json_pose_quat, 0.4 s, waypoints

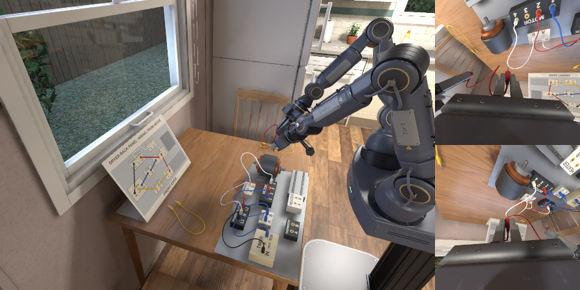R 494 -139 250, 49 34 -80, -56 83 1, 10. L 493 6 256, 49 -42 -76, 47 87 -17, 11. Base. Camera 419 899 837, 28 -78 -56, -94 -35 2
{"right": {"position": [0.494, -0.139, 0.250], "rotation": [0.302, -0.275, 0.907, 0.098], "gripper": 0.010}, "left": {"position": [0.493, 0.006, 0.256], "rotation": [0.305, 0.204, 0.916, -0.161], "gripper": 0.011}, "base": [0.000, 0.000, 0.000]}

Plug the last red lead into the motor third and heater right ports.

{"right": {"position": [0.442, -0.100, 0.182], "rotation": [0.322, -0.312, 0.887, 0.115], "gripper": 0.000}, "left": {"position": [0.479, 0.026, 0.152], "rotation": [0.331, 0.145, 0.930, -0.074], "gripper": 0.000}}
